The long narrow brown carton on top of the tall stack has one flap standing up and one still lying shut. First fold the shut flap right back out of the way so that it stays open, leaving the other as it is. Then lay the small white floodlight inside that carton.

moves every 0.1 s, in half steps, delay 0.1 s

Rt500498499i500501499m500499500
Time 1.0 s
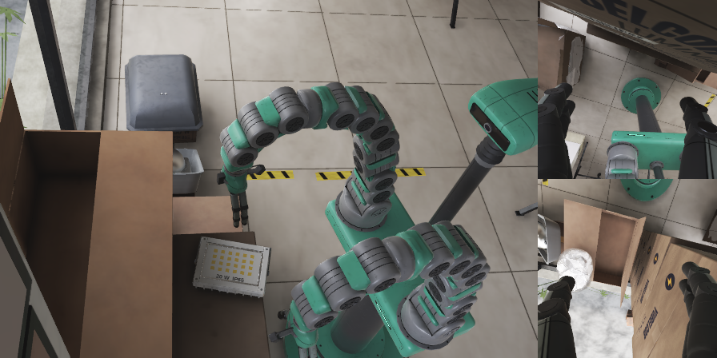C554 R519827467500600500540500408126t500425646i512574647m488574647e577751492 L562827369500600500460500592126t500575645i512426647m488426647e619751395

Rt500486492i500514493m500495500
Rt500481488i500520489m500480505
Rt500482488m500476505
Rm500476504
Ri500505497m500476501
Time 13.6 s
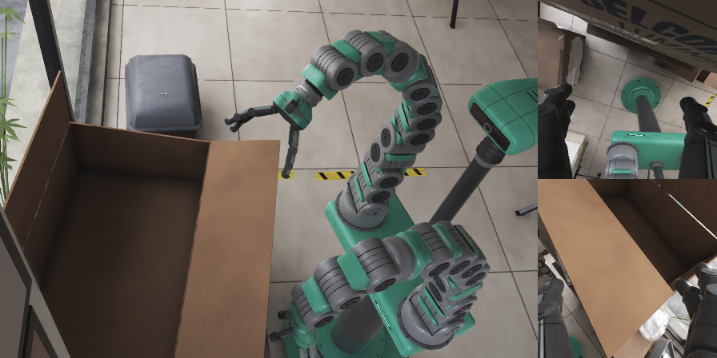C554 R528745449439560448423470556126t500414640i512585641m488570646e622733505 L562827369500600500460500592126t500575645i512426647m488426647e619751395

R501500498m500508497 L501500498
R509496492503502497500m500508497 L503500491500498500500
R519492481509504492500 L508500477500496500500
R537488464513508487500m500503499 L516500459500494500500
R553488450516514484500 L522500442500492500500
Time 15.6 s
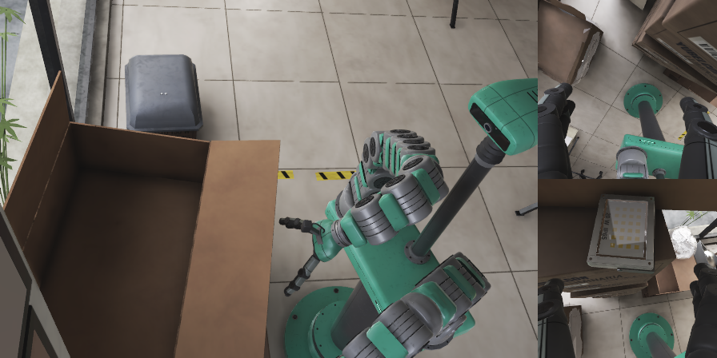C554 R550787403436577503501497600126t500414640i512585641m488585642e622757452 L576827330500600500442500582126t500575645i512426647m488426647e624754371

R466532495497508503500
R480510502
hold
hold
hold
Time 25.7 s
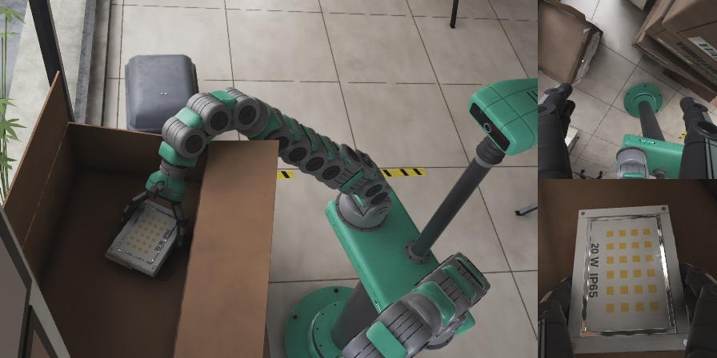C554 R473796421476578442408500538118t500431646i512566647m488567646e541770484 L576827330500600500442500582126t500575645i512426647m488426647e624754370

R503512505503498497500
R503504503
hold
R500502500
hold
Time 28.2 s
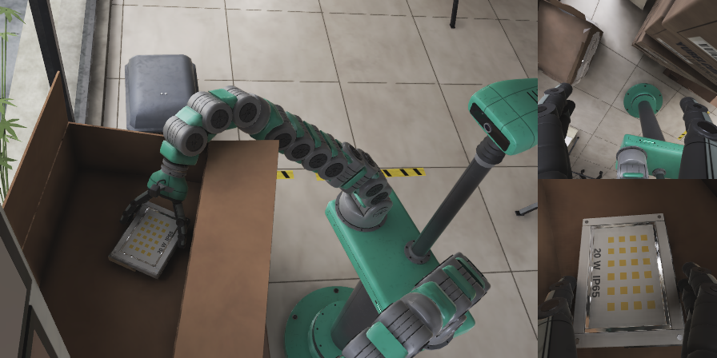C554 R474794421476576440407500538126t500427647i512574646m488571648e542769486 L576827330500600500442500582126t500575645i512426647m488426647e624754370

R473418468467520523500m500504499
R468406468462526525500m500504498
R470400475459530526500
R478396490459532528500
R488392511459532528500
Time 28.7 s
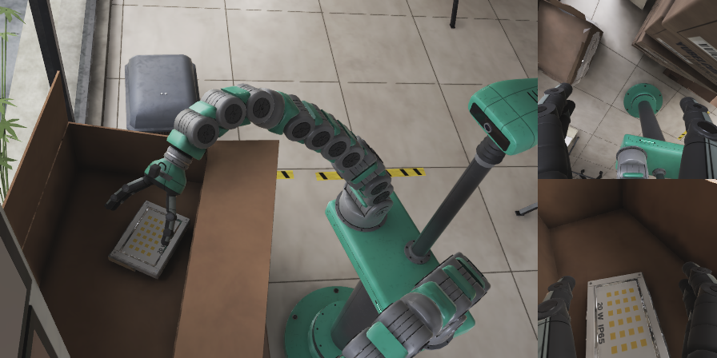C554 R466772413452551428416498554126t500425646i512574646m488573647e553760488 L576827330500600500442500582126t500575645i512426647m488426647e624754370

R504410533468522521500
R523428552480512510500
R542454569495496496500
R559466581508486488500
R566472586516488484500
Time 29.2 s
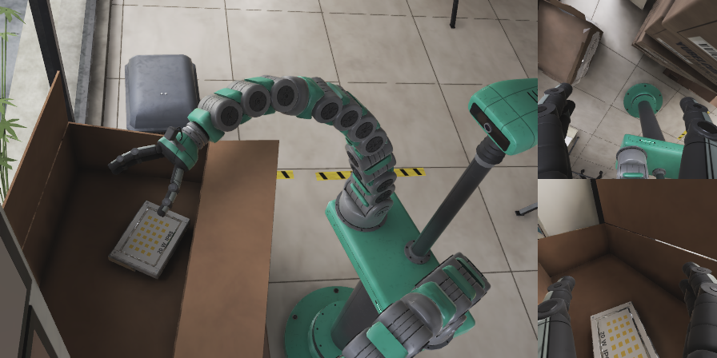C554 R469751423437527427425501566126t500425646i512574646m488574646e568751499 L576827330500600500442500582126t500575645i512426647m488426647e624754370

R571464583518496485500
R571466579517500487500
R564474568516500491500
R548482552513500494500
R529488533508500494500
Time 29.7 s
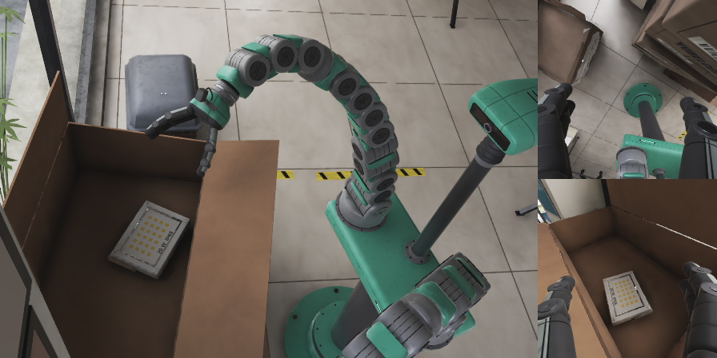C554 R487744443444543429422501563126t500425646i512574646m488574646e579743511 L576827330500600500442500582126t500575645i512426647m488426647e624754370

R514494515
hold
hold
hold
R500502500
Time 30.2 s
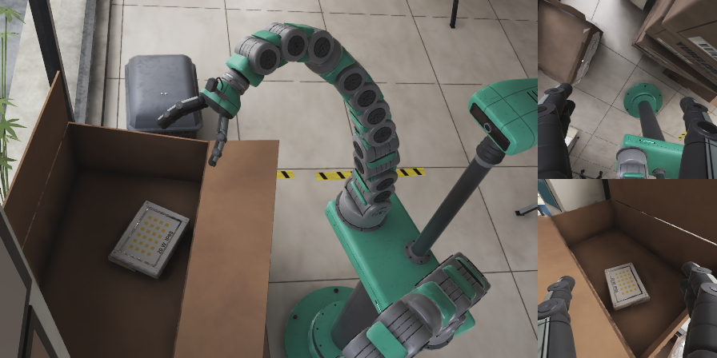C554 R491742447445546431422501563126t500425646i512574646m488574646e581742513 L576827330500600500442500582126t500575645i512426647m488426647e624754370

hold
R500502500
hold
hold
hold
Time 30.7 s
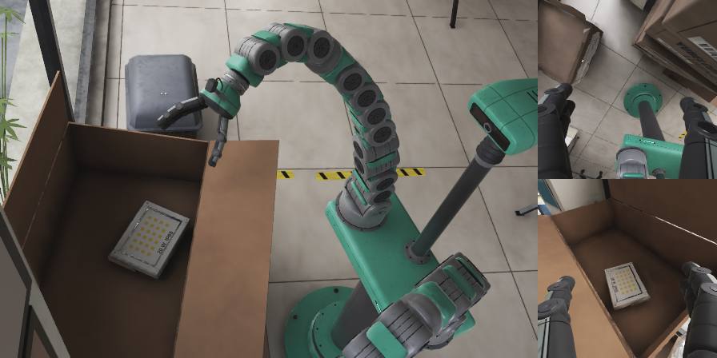C554 R491742447445547431422501563126t500425646i512574646m488574646e581742513 L576827330500600500442500582126t500575645i512426647m488426647e624754370

hold
hold
hold
hold
hold
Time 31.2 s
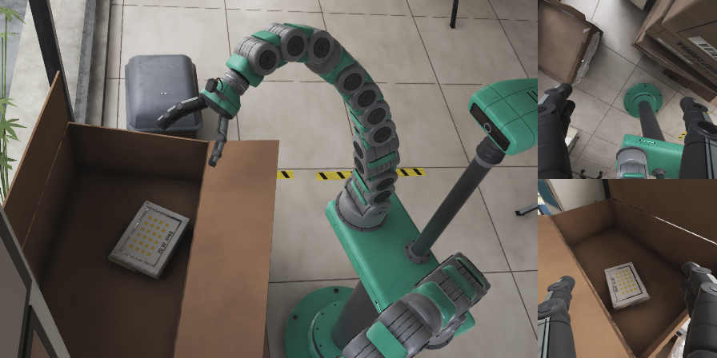C554 R491742447445547431422501563126t500425646i512574646m488574646e581742513 L576827330500600500442500582126t500575645i512426647m488426647e624754370

done
